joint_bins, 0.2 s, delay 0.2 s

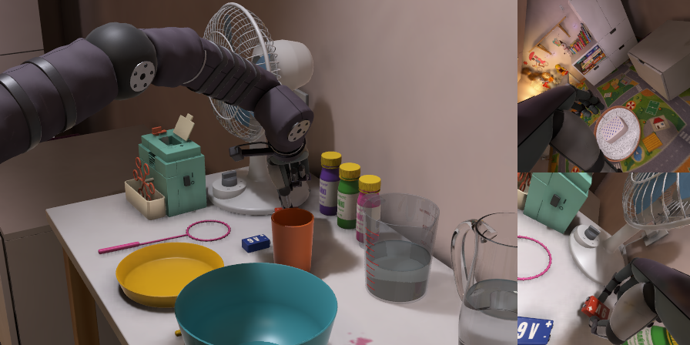R joints 68 53 9 47 14 32 -62, 383 -882 765, -5 -13 -99, 93 -37 0, 10, tips 15 24 139, 16 60 140, 7 38 66, -9 37 57, -23 35 52. L joints -82 51 -62 95 12 34 24, 593 -53 1063, 0 0 -100, -100 0 0, 114, tips 15 24 137, 21 -109 141, 4 -109 141, -13 -110 136, -28 -111 118. Torso joints 500. Camera -800 -230 1421, 82 -41 -40, -46 -89 -2

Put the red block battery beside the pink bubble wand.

132 116 141 157 131 125 102 0 128 128 128 128 128 128 128 128 128 128 128 128 128 128 128 128 128 128 128 128 128 128 255 128 128 128 128 128 128 128 128 128 128 128 128 128 128 128 128
